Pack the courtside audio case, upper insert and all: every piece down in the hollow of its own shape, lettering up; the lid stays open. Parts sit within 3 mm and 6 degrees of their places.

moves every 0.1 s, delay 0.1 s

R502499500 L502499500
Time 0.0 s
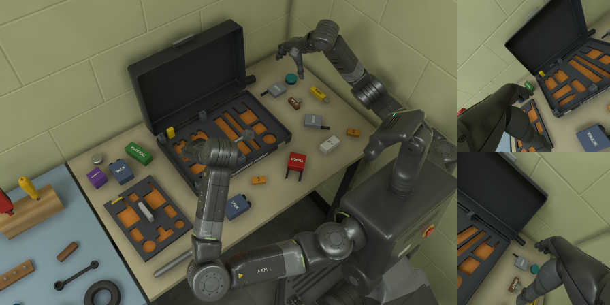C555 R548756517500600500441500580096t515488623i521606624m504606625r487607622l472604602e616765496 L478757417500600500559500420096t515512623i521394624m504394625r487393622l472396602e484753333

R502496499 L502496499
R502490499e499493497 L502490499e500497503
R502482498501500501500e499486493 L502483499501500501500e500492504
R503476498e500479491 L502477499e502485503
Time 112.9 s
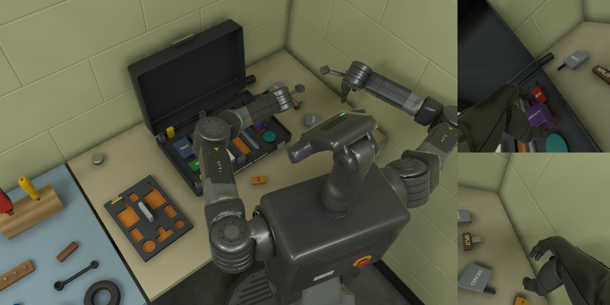C555 R600781508501600499533500594044t515517624i524576625m507576625r490540566l479539559e655739437 L525797494500600499559499419043t515484625i524426626m507426625r490457556l478458551e484730419

hold
hold
L498499499
L497499499
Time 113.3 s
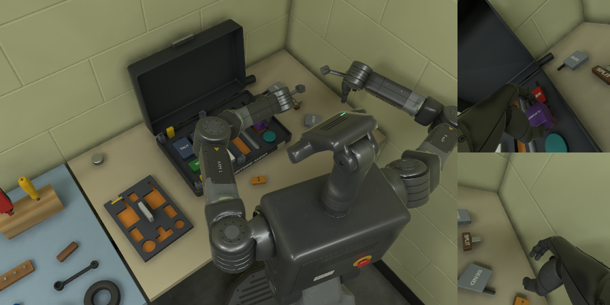C555 R600782508501600499533500594044t515517624i524576625m507576625r490540566l479539559e655739437 L525797494500600500559500419043t515484625i524426626m507426625r490457556l478458551e484730419

hold
hold
hold
L498503499500501500500
L497506499500502500500e500509499
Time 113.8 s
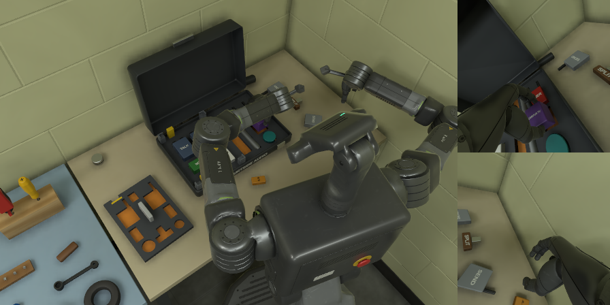C555 R600781508501600499533500594044t515517624i524576625m507576625r490540566l479539559e655739437 L524797494500600500558500419043t515484625i524426626m507426625r490457556l478458551e483730419

L497505499t503478495i498510498
hold
hold
hold
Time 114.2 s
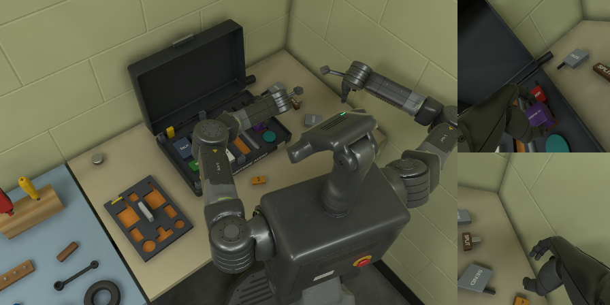C555 R600782508501600499533500594044t515517624i524576625m507576625r490540566l479539559e655739437 L523799494500600499557499418043t517483624i523426626m507426625r490457556l478458551e483732419

hold
L500500499t500478496
L501502500
L501504500e505510499
L501504499e503513498
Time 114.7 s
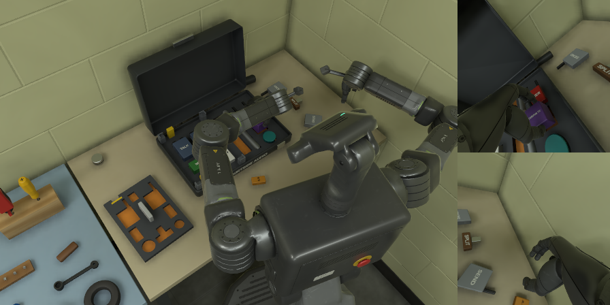C555 R600782508501600499533500594044t515517624i524576625m507576625r490540566l479539559e655739437 L524800495500600499557499418043t516484625i523426626m507426625r490457556l478458551e483734418

L500505498e502511498
L499499499e502500500
L499498499
hold
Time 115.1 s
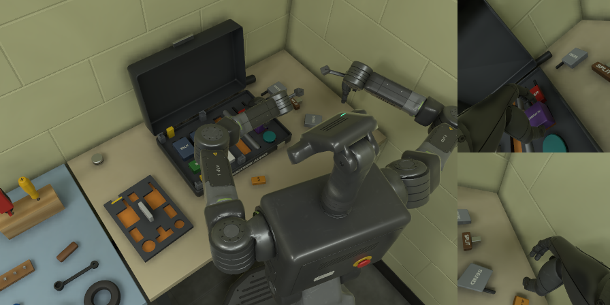C555 R600781508501600499533500594044t515517624i524576625m507576625r490540566l479539559e655739437 L524801495500600500557500418043t516484625i523426625m507427625r490457556l478458551e483735418

hold
hold
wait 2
L499499497
L500499496500501500500t500478496i500510499
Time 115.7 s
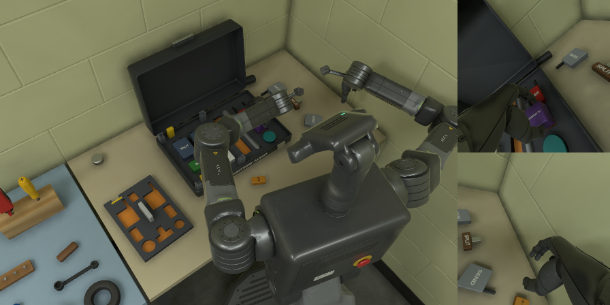C555 R600782508501600499533500594044t515517624i524576625m507576625r490540566l479539559e655739437 L524801495500600500557500418043t516484625i523426625m507427625r490457556l478458551e483735418

hold
L501499498
L500499498
L500500497
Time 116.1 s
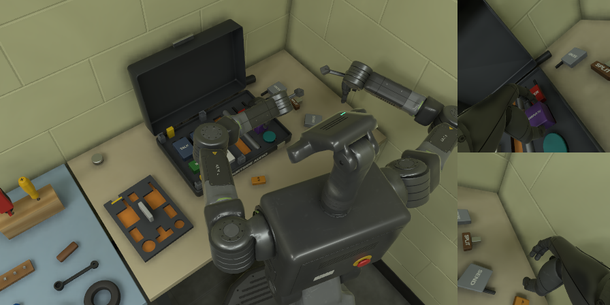C555 R600782508501600499533500594044t515517624i524576625m507576625r490540566l479539559e655739437 L524801494500600500557500418043t516484625i524426626m507426625r490457556l478458551e483735418

L499500498
hold
L500500499
L500500499
